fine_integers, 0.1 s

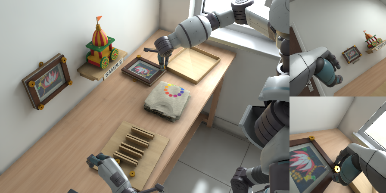R 729 -357 55, -1 -1 -100, 30 -95 0, 36, tips 22 30 153, 33 86 154, 9 87 154. L 533 472 247, 75 -16 -64, -63 13 -77, 24, tips 21 -35 153, 30 -80 155, 6 -80 155. Base. Camera 115 820 1112, 38 -60 -71, -85 -53 -1
72944,-35676,5527,31013,4722,-115,3564,2175,3005,15265,3322,8566,15412,923,8652,15449,53342,47191,24688,-15430,18949,-8866,2448,2136,-3526,15331,3019,-7991,15452,622,-8037,15471,0,0,0

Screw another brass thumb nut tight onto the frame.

72877,-35721,5627,29071,11839,29,3602,2187,2963,15269,3319,8575,15410,926,8641,15453,53361,47179,24727,-15433,18949,-8854,2435,2128,-3495,15333,3017,-7991,15450,624,-8047,15477,-3,-2,1
